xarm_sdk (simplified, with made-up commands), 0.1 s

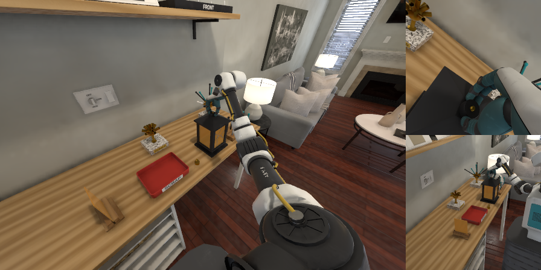R 564 -509 247, 0 0 -100, 99 12 0, 24, tips 15 27 124, 23 65 125, 6 66 125, -10 40 61, -21 40 55. Base. Head -37 38. Camera 65 -59 625, 62 -47 -62, -61 -80 0
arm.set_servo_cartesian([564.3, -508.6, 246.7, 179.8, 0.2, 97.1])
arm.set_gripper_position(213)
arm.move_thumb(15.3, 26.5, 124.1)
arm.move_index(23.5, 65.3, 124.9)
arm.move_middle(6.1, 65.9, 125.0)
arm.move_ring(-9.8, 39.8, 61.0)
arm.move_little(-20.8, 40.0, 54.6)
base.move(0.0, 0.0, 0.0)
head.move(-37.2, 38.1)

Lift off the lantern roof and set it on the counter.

arm.set_servo_cartesian([564.4, -507.8, 279.2, 179.7, 0.2, 97.1])
arm.set_gripper_position(78)
arm.move_thumb(16.3, 41.5, 120.1)
arm.move_index(22.7, 59.0, 122.9)
arm.move_middle(6.1, 57.5, 122.0)
arm.move_ring(-9.8, 39.8, 58.9)
arm.move_little(-20.8, 39.9, 52.7)
base.move(-0.1, -0.1, 0.0)
